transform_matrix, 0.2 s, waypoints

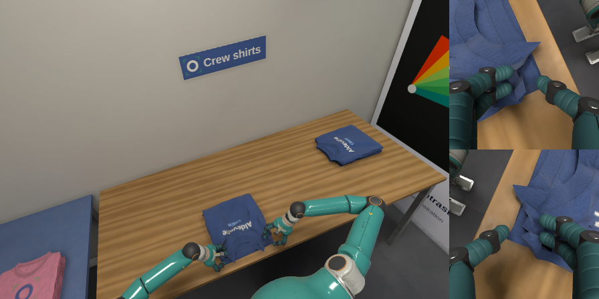R 399 -124 38, 8 51 -85, 86 40 32, 34, tips 0 -26 145, 12 25 147, -12 25 146. L 403 120 40, 8 -51 -86, -85 41 -32, 26, tips 0 22 144, 12 -20 146, -12 -22 146. Base. Camera -124 170 1185, 72 -18 -67, -34 -93 -11
right matrix: -0.509 0.857 0.077 0.399 0.758 0.403 0.513 -0.124 0.409 0.320 -0.855 0.038; gripper: 0.034; thumb: 0.000 -0.026 0.145; index: 0.012 0.025 0.147; middle: -0.012 0.025 0.146
left matrix: -0.517 -0.853 0.076 0.403 -0.757 0.414 -0.506 0.120 0.400 -0.319 -0.859 0.040; gripper: 0.026; thumb: 0.000 0.022 0.144; index: 0.012 -0.020 0.146; middle: -0.012 -0.022 0.146
base: 0.000 0.000 0.000

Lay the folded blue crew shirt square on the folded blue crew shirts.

right matrix: -0.509 0.857 0.077 0.397 0.757 0.404 0.513 -0.125 0.409 0.320 -0.855 0.049; middle: -0.012 0.026 0.147
left matrix: -0.522 -0.850 0.072 0.400 -0.753 0.420 -0.507 0.122 0.401 -0.319 -0.859 0.051; gripper: 0.034; thumb: 0.000 0.026 0.145; index: 0.012 -0.025 0.146; middle: -0.012 -0.025 0.147
